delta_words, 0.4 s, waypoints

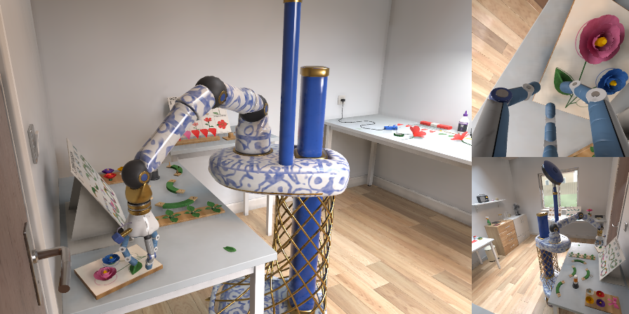R -253 558 831, 0 100 0, -60 0 80, 38, tips 0 -27 146, 23 13 147, -24 14 147. Base. Camera 595, 0 30 95, 100 0 0

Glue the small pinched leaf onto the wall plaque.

R right 1 up 14 near 1t500501500i499499500m501499500 B500500500
